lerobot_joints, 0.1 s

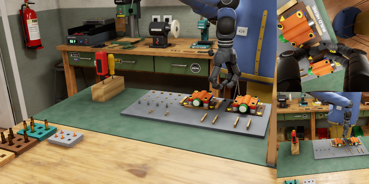R joints 119 11 -105 131 -65 15 36, 475 73 75, 0 0 -100, -99 11 0, 19, tips 0 -22 159, 15 20 160, -15 20 160. Torso joints 634. Camera 1516 794 515, -59 -74 -34, -77 64 -6
{"j1.pos": 118.5, "j2.pos": 11.5, "j3.pos": -105.2, "j4.pos": 131.4, "j5.pos": -65.1, "j6.pos": 14.9, "j7.pos": 36.0, "grip.pos": 12, "thumb_x.pos": 0.0, "thumb_y.pos": -21.6, "thumb_z.pos": 158.8, "index_x.pos": 15.2, "index_y.pos": 20.0, "index_z.pos": 160.2, "middle_x.pos": -15.2, "middle_y.pos": 19.8, "middle_z.pos": 159.8, "t1.pos": 634.5}

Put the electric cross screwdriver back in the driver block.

{"j1.pos": 118.2, "j2.pos": 10.6, "j3.pos": -105.4, "j4.pos": 131.7, "j5.pos": -64.6, "j6.pos": 14.0, "j7.pos": 20.6, "grip.pos": 13, "thumb_x.pos": 0.0, "thumb_y.pos": -21.6, "thumb_z.pos": 158.9, "index_x.pos": 15.2, "index_y.pos": 20.6, "index_z.pos": 160.2, "middle_x.pos": -15.2, "middle_y.pos": 19.9, "middle_z.pos": 159.8, "t1.pos": 633.6}
